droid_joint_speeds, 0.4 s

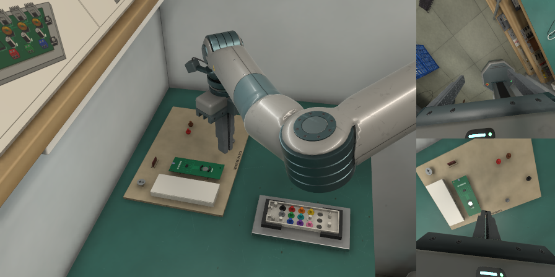R joints 77 17 97 104 103 89 -27, 310 -703 70, -1 -1 -100, -100 9 1, 5. L joints 107 40 -82 132 113 -95 94, 413 155 324, 0 0 -100, 0 -100 0, 128. Torso joints 717. Base. Camera 921 -188 785, -55 -52 -65, -65 76 -5

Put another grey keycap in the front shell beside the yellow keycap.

[0.04, -0.49, 0.04, 0.64, 0.05, 0.01, -0.15, 1.00, 0.00, 0.00, 0.00, 0.00, 0.00, 0.00, 0.00, 0.00, 0.000, 0.000, 0.000, 0.000]
